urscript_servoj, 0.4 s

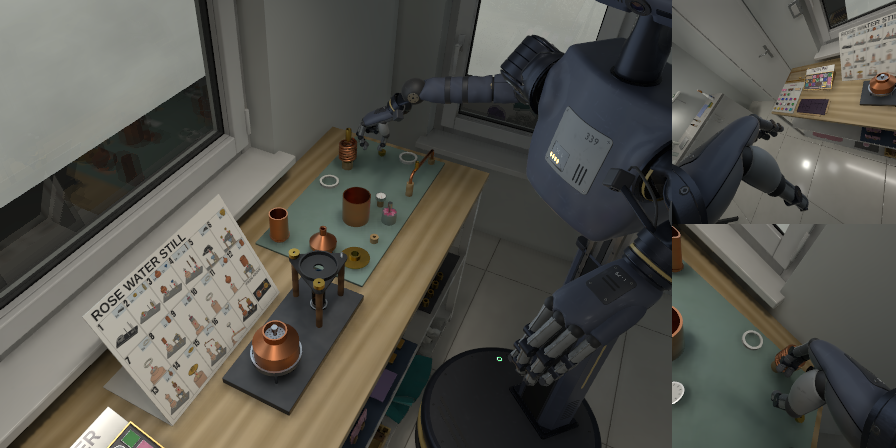R joints -50 36 48 97 52 -44 9, 220 -661 127, 0 0 -100, 78 -62 0, 28, tips 15 26 124, 24 68 125, 6 68 125, -10 40 66, -22 39 60. L joints 49 79 -10 128 83 -99 40, 410 351 521, 0 0 -100, -100 0 0, 96, tips 15 12 123, 21 -106 124, 4 -106 125, -13 -107 122, -28 -104 102. Torso joints 801. Base. Camera 810 645 1077, -26 -70 -66, -94 33 2
servoj([-0.8723, 0.6274, 0.8395, 1.6878, 0.9008, -0.7599, 0.1488]) # right
rq_move(182) # right
set_thumb([0.015, 0.026, 0.124]) # right
set_index([0.024, 0.068, 0.125]) # right
set_middle([0.006, 0.068, 0.125]) # right
set_ring([-0.010, 0.040, 0.066]) # right
set_little([-0.022, 0.039, 0.060]) # right
servoj([0.8581, 1.3716, -0.1755, 2.2386, 1.4440, -1.7244, 0.7014]) # left
rq_move(0) # left
set_thumb([0.015, 0.012, 0.123]) # left
set_index([0.021, -0.106, 0.124]) # left
set_middle([0.004, -0.106, 0.125]) # left
set_ring([-0.013, -0.107, 0.122]) # left
set_little([-0.028, -0.104, 0.102]) # left
set_torso([0.801])
set_base([0.000, 0.000, 0.0000])

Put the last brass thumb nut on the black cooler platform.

servoj([-0.8612, 0.6809, 0.8590, 1.3326, 1.2734, -0.6350, -0.3108]) # right
set_thumb([0.014, 0.026, 0.124]) # right
set_little([-0.021, 0.039, 0.060]) # right
servoj([0.8610, 1.3696, -0.1771, 2.2377, 1.4430, -1.7267, 0.7009]) # left
set_base([0.000, 0.000, 0.0002])
